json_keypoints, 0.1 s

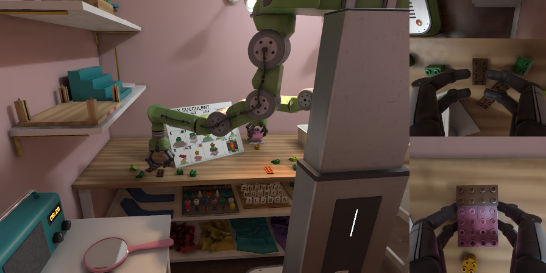R 694 18 54, 42 -1 -91, -1 -100 0, 59, tips 18 -37 146, 18 37 146, -18 37 146, -18 -38 146. L 341 582 39, 0 0 -100, 5 100 0, 22, tips 18 19 131, 18 -19 130, -18 -19 131, -18 18 131. Base. Camera -703 492 562, 93 -10 -34, -11 -99 0
{"right": {"points": [643.8, 18.5, 162.7, 694.0, 57.2, 53.5, 693.4, -21.5, 53.7], "thumb": [18.4, -37.5, 146.3], "index": [18.4, 37.2, 146.4], "middle": [-18.4, 37.1, 146.5], "ring": [-18.4, -37.5, 146.5]}, "left": {"points": [341.3, 582.1, 159.0, 342.4, 602.7, 38.9, 340.2, 561.1, 39.0], "thumb": [18.4, 18.9, 130.9], "index": [18.4, -18.7, 130.5], "middle": [-18.4, -18.9, 130.6], "ring": [-18.4, 18.4, 131.1]}, "base": [0.0, 0.0, 0.000]}

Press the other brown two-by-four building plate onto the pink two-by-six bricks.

{"right": {"points": [643.8, 18.7, 165.7, 694.0, 49.8, 56.5, 693.5, -13.9, 56.7], "thumb": [18.4, -29.2, 144.8], "index": [18.4, 23.8, 144.4], "middle": [-18.4, 22.6, 144.0], "ring": [-18.4, -21.5, 143.5]}, "left": {"points": [341.2, 582.0, 159.0, 342.3, 602.5, 39.0, 340.1, 561.3, 39.0], "index": [18.4, -18.6, 130.4], "middle": [-18.4, -18.2, 130.6], "ring": [-18.4, 18.1, 131.0]}}
